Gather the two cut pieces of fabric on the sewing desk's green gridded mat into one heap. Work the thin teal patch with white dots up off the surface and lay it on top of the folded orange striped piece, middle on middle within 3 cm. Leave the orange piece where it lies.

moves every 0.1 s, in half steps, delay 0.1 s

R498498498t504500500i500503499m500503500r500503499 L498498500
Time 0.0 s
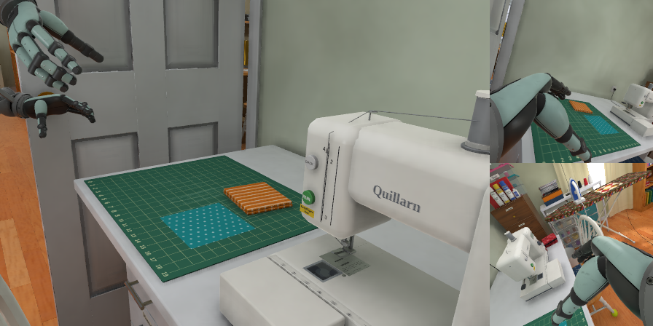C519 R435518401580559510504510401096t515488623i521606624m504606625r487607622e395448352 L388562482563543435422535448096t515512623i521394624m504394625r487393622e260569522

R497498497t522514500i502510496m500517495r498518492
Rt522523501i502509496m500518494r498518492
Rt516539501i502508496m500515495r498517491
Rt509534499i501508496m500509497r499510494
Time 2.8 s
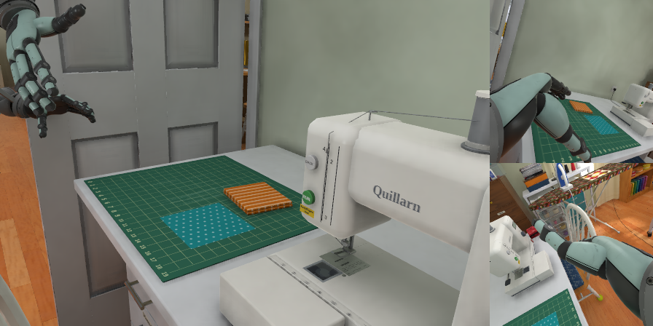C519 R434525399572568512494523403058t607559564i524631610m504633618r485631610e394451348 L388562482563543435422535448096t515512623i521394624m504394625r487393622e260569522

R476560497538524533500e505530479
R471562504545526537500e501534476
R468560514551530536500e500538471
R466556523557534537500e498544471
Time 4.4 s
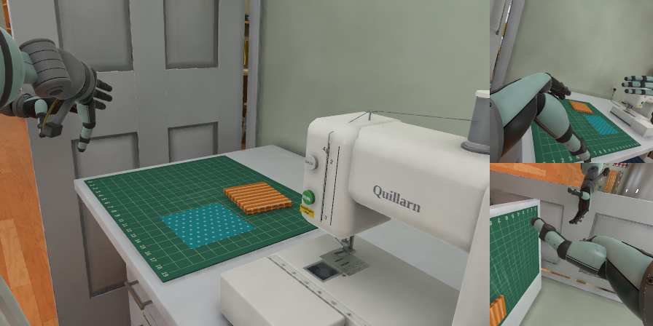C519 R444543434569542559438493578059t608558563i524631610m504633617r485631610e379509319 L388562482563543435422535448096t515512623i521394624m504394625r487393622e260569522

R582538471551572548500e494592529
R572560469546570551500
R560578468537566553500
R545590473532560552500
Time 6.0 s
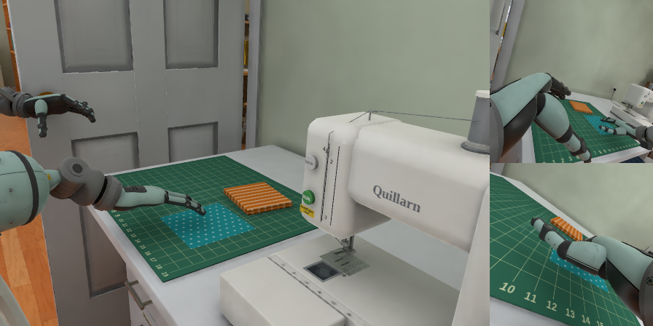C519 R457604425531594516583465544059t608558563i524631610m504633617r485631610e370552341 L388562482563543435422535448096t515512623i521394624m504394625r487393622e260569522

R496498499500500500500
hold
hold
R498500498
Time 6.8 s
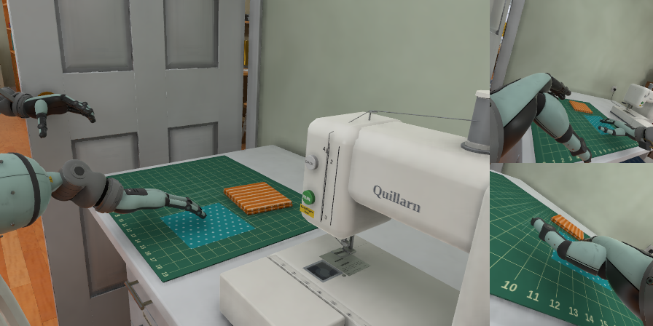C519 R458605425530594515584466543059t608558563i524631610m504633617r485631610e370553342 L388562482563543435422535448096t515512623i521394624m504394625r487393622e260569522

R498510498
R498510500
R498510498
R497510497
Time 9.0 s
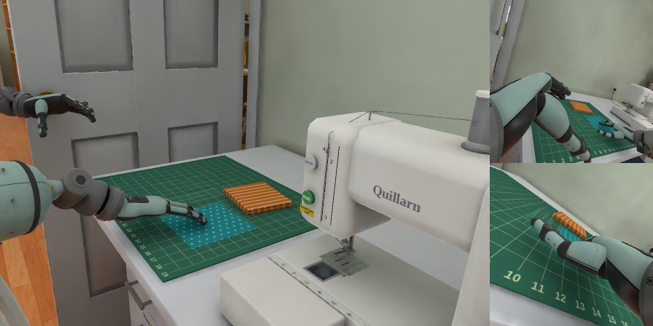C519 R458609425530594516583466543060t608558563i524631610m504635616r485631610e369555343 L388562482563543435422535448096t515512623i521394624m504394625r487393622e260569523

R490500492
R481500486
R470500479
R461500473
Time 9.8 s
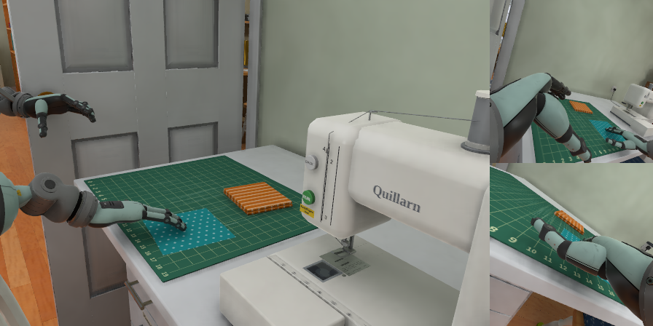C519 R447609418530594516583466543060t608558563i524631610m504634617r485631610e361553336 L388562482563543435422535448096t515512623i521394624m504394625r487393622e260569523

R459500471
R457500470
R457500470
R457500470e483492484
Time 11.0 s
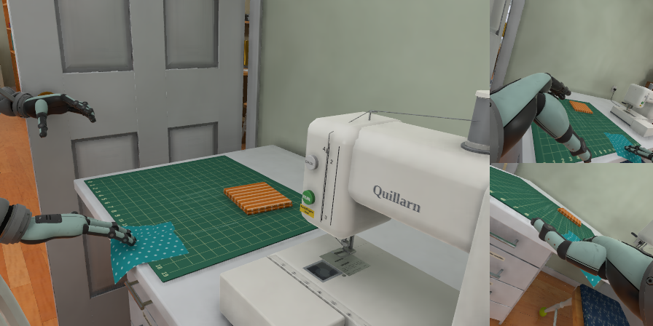C519 R426609403530594516583466543060t608558563i524631610m504634617r485631610e340547322 L388562482563543435422535448096t515512623i521394624m504394625r487393622e260569523

R493456494e529478488
R489452494e527476488
R487460493e523478489
R489472494
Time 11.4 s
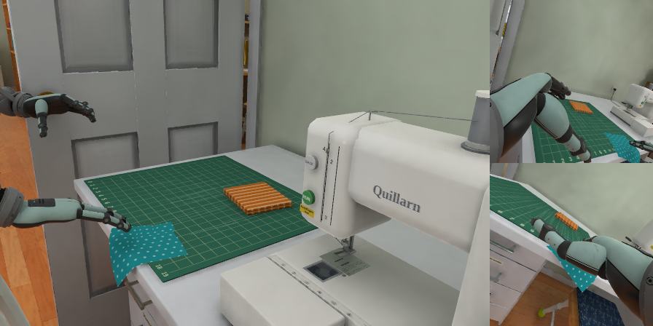C519 R425600402530594516583466543059t608558563i524631610m504633617r485631610e341542318 L388562482563543435422535448096t515512623i521394624m504394625r487393622e260569523

R493484494
hold
hold
R498498500
hold
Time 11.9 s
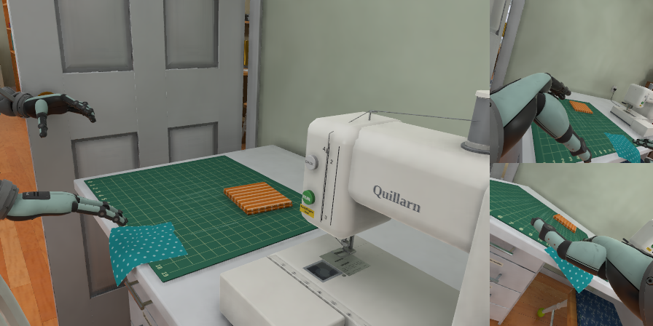C519 R424597402530594515583466543059t608558563i524631610m504633617r485631610e340539317 L388562482563543435422535448096t515512623i521394624m504394625r487393622e260569523

hold
R498498498
R498496498
hold
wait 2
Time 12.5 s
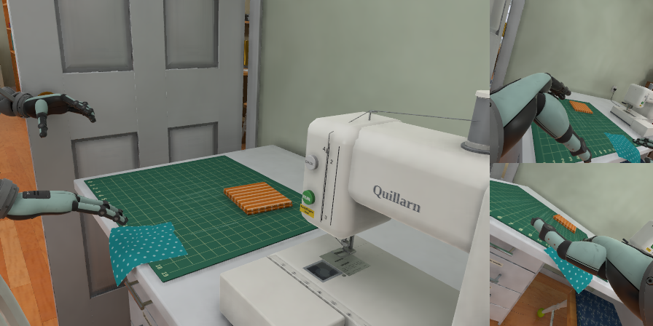C519 R424597402530594516583466543059t608558563i524631610m504633617r485631610e341539316 L388562482563543435422535448096t515512623i521394624m504394625r487393622e260569523

R497498495506500491500t494480522i497471516m500470508r503472512
R498496491512498482500t476462543i497468516m500466508r503468512
R501500488515496477500t449454551i498471511m500470504r502472508 L497498497
R506506491517496471500t423465538i499485502m500486500r500485501
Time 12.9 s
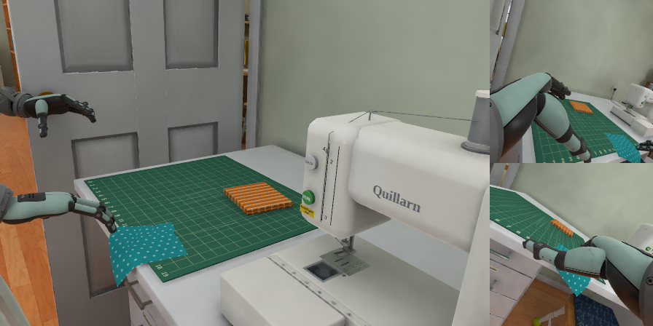C519 R424596401538590521580457542058t594531597i522604625m504604625r488604621e335542318 L388562482563543435422535448096t515512623i521394624m504394625r487393622e260569523

R511510494519496469500t431483518i500490500m500491500r500489500
R511512496519496471500t458496504i500491500m500491500r500490500
R511512498519496471500i500490500m500490500r500490500
R511514498519496471500t496502499i500495500m500489500r500495500
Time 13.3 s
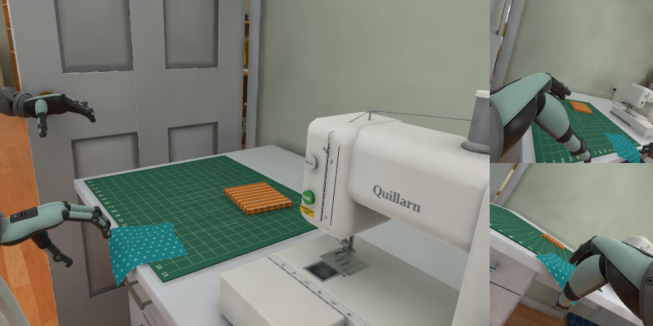C519 R428598400555577533567436538068t517506625i521589625m504590625r488588621e318554329 L388562482563543435422535448096t515512623i521394624m504394625r487393622e260569523

R511516498519496471500t499505500i500495500m500495501r500495500
R508516500519496471500t500503500i500496500m500496500r500496500
R508516502519496469500t500504500i500496500m500498500
R510518502519496469500t500504500
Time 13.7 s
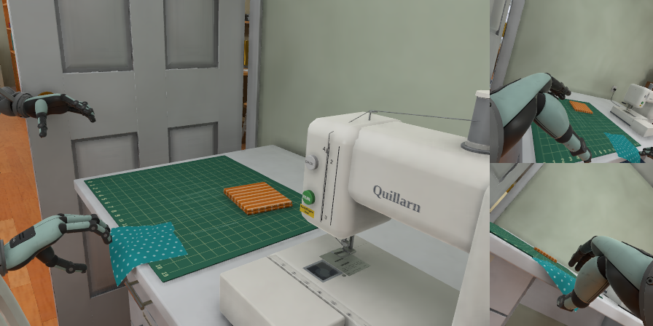C519 R431601401568559544550419530057t515510624i521582625m504581625r488582621e311566348 L388562482563543435422535448096t515512623i521394624m504394625r487393622e260569523

R508518502519496471500t500516498i500492499m500495499
R506518501518496473500t500501500i500499500m500500501e547532566
R506514501515496477500i500502500m500501500
R503510503510498484500
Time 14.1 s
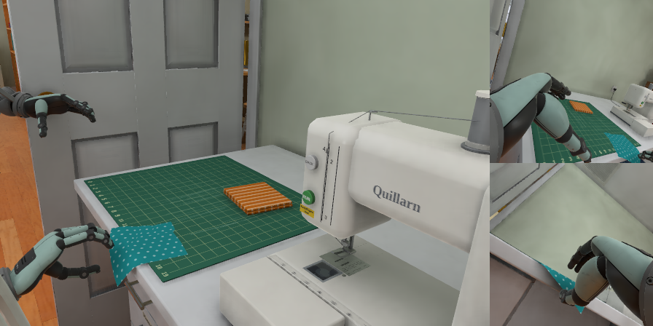C519 R433604401577537552531407520046t515518624i521578625m504579625r488581621e315574363 L388562482563543435422535448096t515512623i521394624m504394625r487393622e260569523

R500504500504498491500m500501500
hold
R498498498500500500500
hold
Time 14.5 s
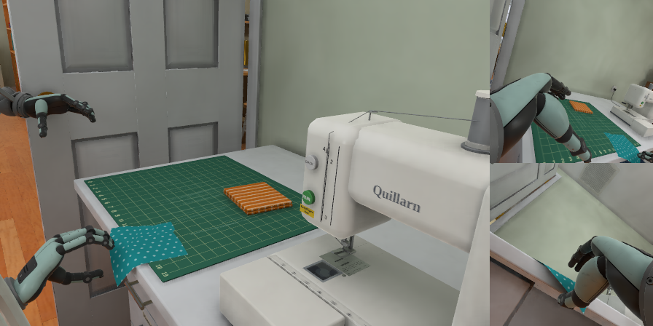C519 R433605402578530554525405517052t515513624i521580625m504581625r488581621e319575367 L388562482563543435422535448096t515512623i521394624m504394625r487393622e260569523

R500500502t500502500i500498500m500498500r500498500
R510500508t500505500i500495500m500495500r500495500
R521500515t500505500m500495500
R525498518t500505500i500495500m500495500r500495500
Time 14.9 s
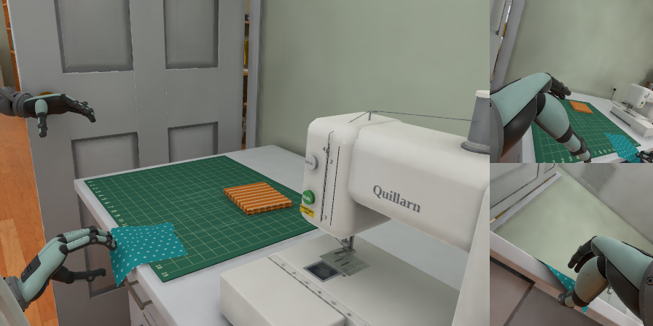C519 R435605403578531554525405517046t515516624i521577625m504577625r488578621e320575367 L388562482563543435422535448096t515512623i521394624m504394625r487393622e260569523

R521500517t500504500i500496500m500495500r500495500
R516498512t500504500i500496500m500495500r500495500
R509498506t500504500i500496500m500495500r500495500
R503496503t500504500i500496500m500495500r500496500
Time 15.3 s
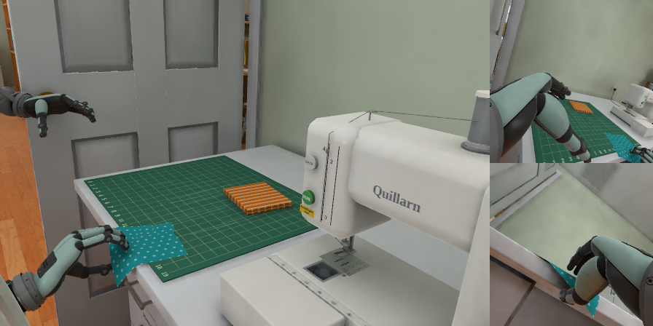C519 R439605406578531554525405517036t515521624i521572625m504571625r488572621e324576369 L388562482563543435422535448096t515512623i521394624m504394625r487393622e260569523

R500496500t500504500i500496500m500495500r500495500
R496494499t500504500i500496500m500495500r500496500
R497494497t500504500i500496500m500495500r500496500
R497494497t500505500i500496500m500495500r500496500
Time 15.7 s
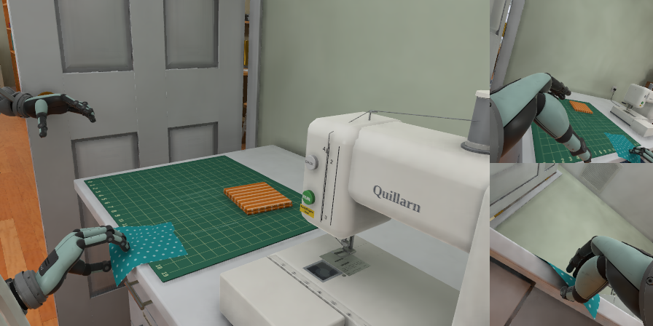C519 R440605406578531554526405518025t515526624i521567625m504565625r488566621e325576369 L388562482563543435422535448096t515512623i521394624m504394625r487393622e260569523

R497492497t500505500i500496500m500495500r500496500
R497492497t499505500i500496500m500495500r500496500
R497494497t499504500i500496500m500495500r500495500
R497494497t500505500i500496500m500494500
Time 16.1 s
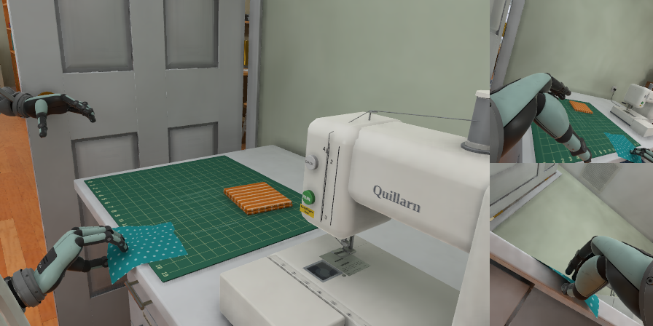C519 R439603406578531554525405517014t515532625i521562625m504558626r488561621e324576368 L388562482563543435422535448096t515512623i521394624m504394625r487393622e260569523

R497494497t500505500i500496500m500494500r500495500
R496494499t500505500i500495500m500494500r500495500
R496494499t500505500i500495500m500494500r500495500
Rt500505500i500495500m500494499r500495500
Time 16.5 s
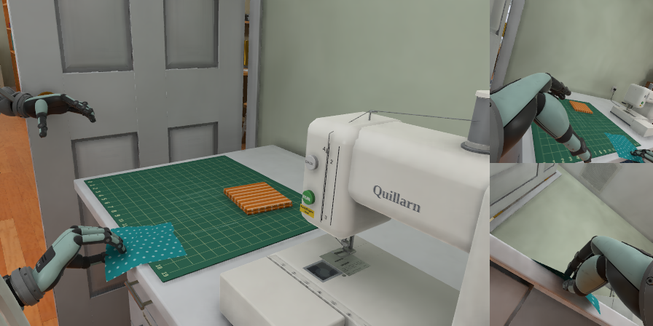C519 R439602406578531554525405517002t515537625i521557625m504552626r488555622e323576368 L388562482563543435422535448096t515512623i521394624m504394625r487393622e260569523

Rt500506500i500495500m500495499r500495500
Rt500508499i500494499r500495500
R498496498t500506499i500493498m501497498r500496500
R500482498497500505500t501512496i499493498m501493497
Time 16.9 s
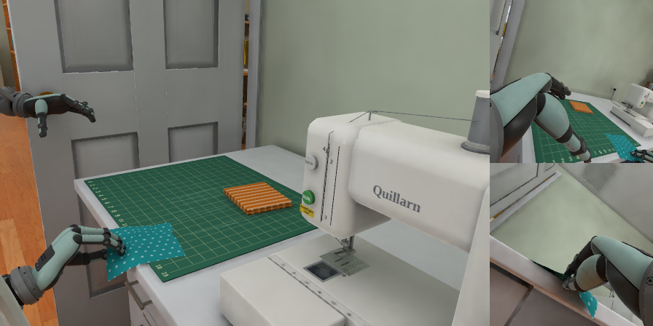C519 R439602406578531554525405517000t515538626i522554626m503551628r488549622e323576368 L388562482563543435422535448096t515512623i521394624m504394625r487393622e260569523

R502462500491500514500t503529487i498484493m501488494
R507436504485500521500t506543475i497476487m501484491
R514420509482500527500t506546471i497472485m502485491
R523418515481500529500i497472485
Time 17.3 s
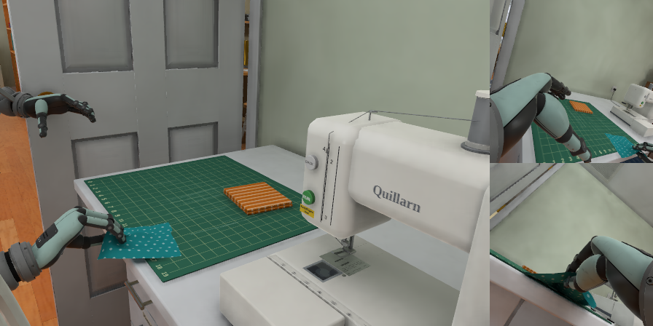C519 R440593406574544551536410525000t515541625i522553626m504547626r488547622e319573360 L388562482563543435422535448096t515512623i521394624m504394625r487393622e260569523

R530428521482500527500
R532442523483502523500
R530456523486502519500
R517474514491500512500
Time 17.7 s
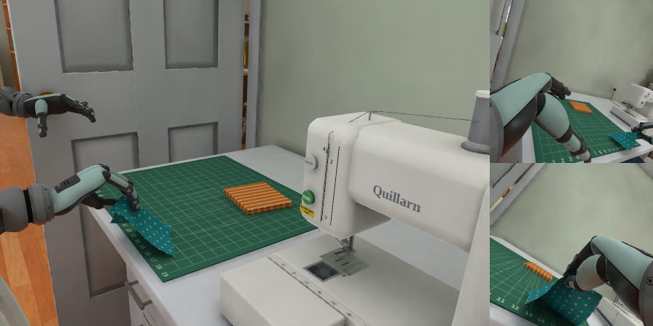C519 R446580411564563544553423535000t515541625i522554626m504547626r488547622e331562337 L388562482563543435422535448096t515512623i521394624m504394625r487393622e260569523

R505488503
hold
hold
R498500498500500500500
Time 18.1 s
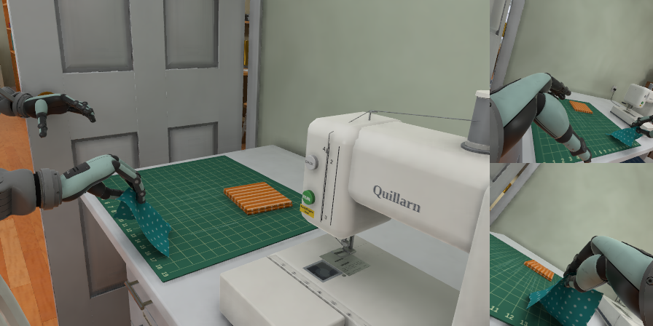C519 R448578412561567542555426538000t515541625i522554626m504547626r488547622e339556330 L388562482563543435422535448096t515512623i521394624m504394625r487393622e260569523

hold
hold
hold
hold
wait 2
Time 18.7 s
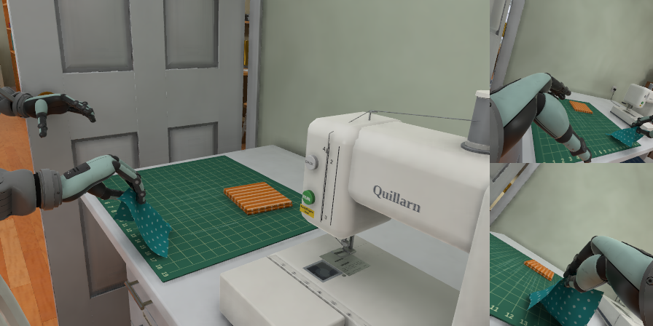C519 R448578412561567542556426538000t515541625i522554626m504547626r488547622e340556330 L388562482563543435422535448096t515512623i521394624m504394625r487393622e260569523

hold
hold
hold
hold
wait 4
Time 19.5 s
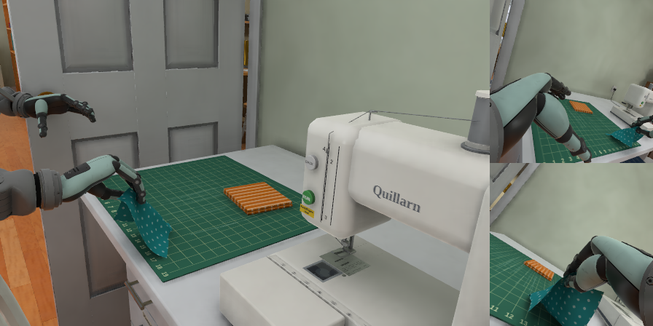C519 R448578412561567542556426538000t515541625i522554626m504547626r488547622e340556330 L388562482563543435422535448096t515512623i521394624m504394625r487393622e260569523

hold
hold
hold
hold
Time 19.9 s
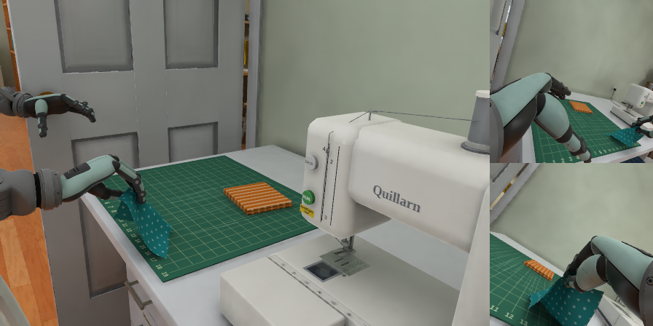C519 R448578412561567542556426538000t515541625i522554626m504547626r488547622e340556330 L388562482563543435422535448096t515512623i521394624m504394625r487393622e260569523

hold
hold
hold
hold
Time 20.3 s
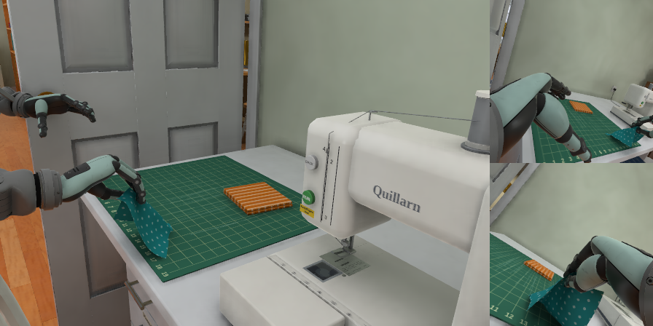C519 R448578412561567542556426538000t515541625i522554626m504547626r488547622e340556330 L388562482563543435422535448096t515512623i521394624m504394625r487393622e260569523

hold
hold
hold
hold
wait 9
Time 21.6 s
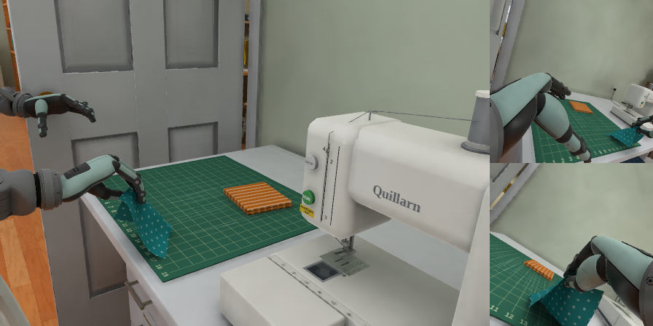C519 R448578412561567542556426538000t515541625i522554626m504547626r488547622e340556330 L388562482563543435422535448096t515512623i521394624m504394625r487393622e260569523

hold
hold
hold
R500496500
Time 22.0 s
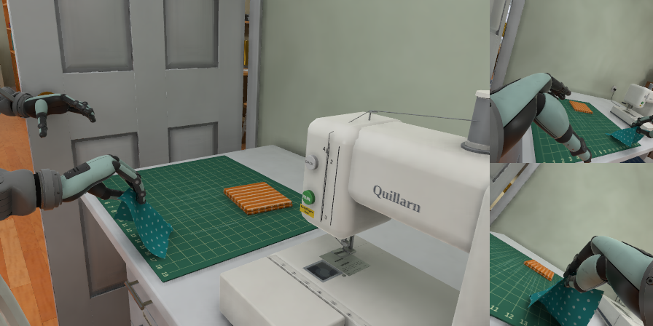C519 R448578412561567542556426538000t515541625i522554626m504547626r488547622e340556330 L388562482563543435422535448096t515512623i521394624m504394625r487393622e260569523

R508482508500502500500
R522468521
R545458539500504500500
R562454553500506502500
